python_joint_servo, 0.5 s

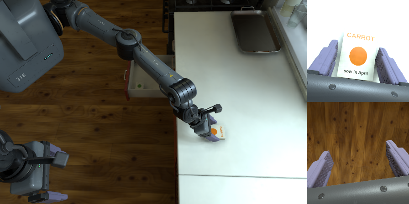R joints 143 25 -132 81 -74 50 -91, 554 -222 1162, 9 14 -99, 76 -65 -3, 94. L joints 85 7 -87 26 -59 -34 -47, 798 247 883, 53 35 -77, 55 -84 0, 68. Torso joints 480. Camera 827 -167 1675, -34 41 -84, 81 59 -4
right.servo_j([2.498, 0.441, -2.301, 1.405, -1.292, 0.873, -1.584])
right.gripper.move(0.094)
left.servo_j([1.482, 0.120, -1.521, 0.458, -1.028, -0.593, -0.822])
left.gripper.move(0.068)
torso.move(0.480)

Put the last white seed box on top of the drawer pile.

left.servo_j([1.478, 0.113, -1.522, 0.445, -1.019, -0.590, -0.830])
left.gripper.move(0.065)
